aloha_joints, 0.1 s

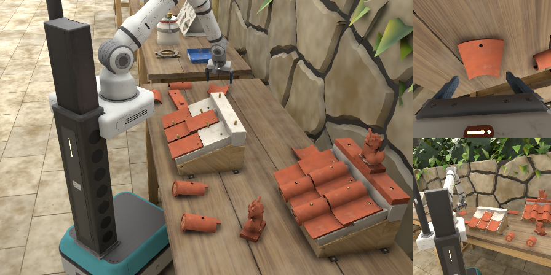R joints 17 45 106 54 19 88, 641 -121 70, 36 16 -92, -41 91 0, 110. Torso joints 556. Base. Camera -952 -1118 880, 71 47 -53, 58 -82 4
[0.303, 0.792, 1.843, 0.946, 0.325, 1.535, 1.00, 0.556, 0.000, 0.000, 0.000]

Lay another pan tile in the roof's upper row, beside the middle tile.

[0.301, 0.816, 1.830, 0.987, 0.315, 1.494, 1.00, 0.556, 0.000, 0.000, 0.001]
